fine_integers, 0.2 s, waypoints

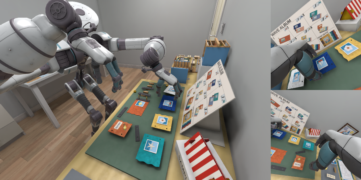R 704 -289 291, 0 0 -100, 100 1 0, 79, tips 21 8 153, 30 108 155, 6 108 155. L 818 35 77, 0 0 -100, -97 -24 0, 77, tips 21 -9 154, 30 -107 155, 6 -106 155. Camera 1048 -542 506, -54 65 -53, 80 60 -7
70427,-28854,29111,-22099,-22303,8,7902,2137,843,15338,2975,10759,15499,589,10810,15452,81797,3513,7717,24718,-19387,90,7692,2109,-908,15354,2998,-10650,15475,579,-10628,15461

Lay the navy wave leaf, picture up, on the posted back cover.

70422,-28846,29114,-22217,-22218,-9,7870,2153,802,15337,2976,10885,15498,584,10800,15447,82620,3045,6673,24656,-19333,137,7720,2114,-892,15354,2993,-10674,15475,584,-10651,15465
